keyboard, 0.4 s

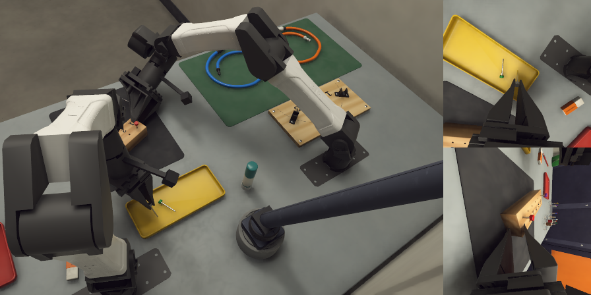R -153 692 548, -53 47 -71, -30 -88 -36, 26. L -92 662 303, 24 96 -18, -57 -1 -82, 9. Camera 1523, 8 82 57, 100 -9 0

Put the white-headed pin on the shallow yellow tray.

R> x1 L> a3 f17 w5 k1 l1 x4
